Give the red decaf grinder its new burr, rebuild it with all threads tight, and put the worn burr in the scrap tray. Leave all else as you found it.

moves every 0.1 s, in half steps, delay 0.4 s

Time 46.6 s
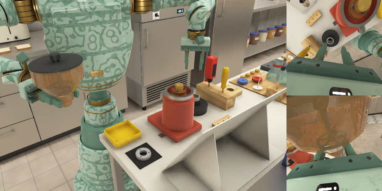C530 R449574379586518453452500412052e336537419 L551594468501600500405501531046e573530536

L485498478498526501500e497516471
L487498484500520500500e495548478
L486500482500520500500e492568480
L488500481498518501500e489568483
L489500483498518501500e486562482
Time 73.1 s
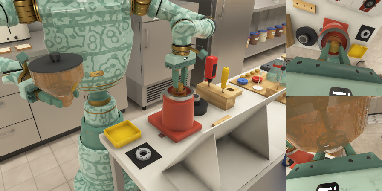C530 R449574379586518453452500412052e336537419 L534600443501600500426501433031e569557503

L497494499499392503500e502492499
L497494499499394503500
L497494499499394503500
L497494499499392503500
L497494499500392504500
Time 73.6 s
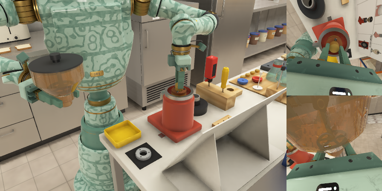C530 R449574379586518453452500412052e336537419 L534600443501600500521500402031e571552503

L497494499500394504500
L497494499501394502500
L497494499499392503500
L497492499500392504500
L497492499500394504500
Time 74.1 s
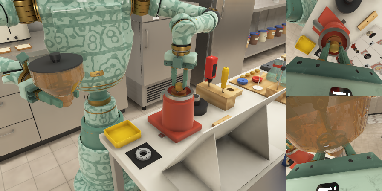C530 R449574379586518453452500412052e336537419 L534600443501600500595499467031e572549503

L497492497499394503500
L497492497499392503500
L497492497499392503500e503494501
L497494499499400503500e501498502
L496496500499432503500
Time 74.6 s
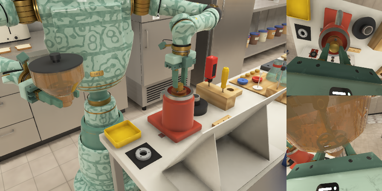C530 R450574379586518453452500412052e336537419 L534600443501600500577499564031e572545503

L496498500498464501500
L496498500498480501500
L496498500499484503500
L497498499499484503500
L496498500500484500500
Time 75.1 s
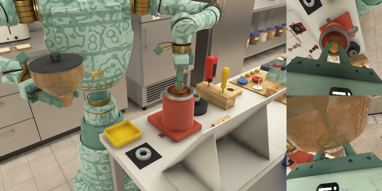C530 R450574379586518453452500412052e336537419 L534599443501600500504500600031e573544502

L492498497500486500500e504466490
L493498499501486502500e509434490
L493496499499486503500e502418484
L496496500498484501500e497404482
Re500498500 L493496499499484503500e490400476
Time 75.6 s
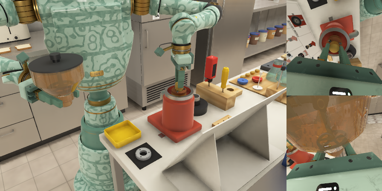C530 R449574379586518453452500412052e336537419 L533599443501600500486500599031e573543502

L496496500501484502500e480398473
L501490502500488500500e482426484
L503486501499494498500e493470499
hold
L503496501
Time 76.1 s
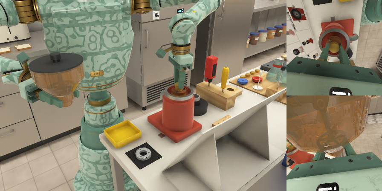C530 R450574379586518453452500412052e336537419 L533600442500600500471500596031e573521497

hold
hold
hold
L499498503
L499494503
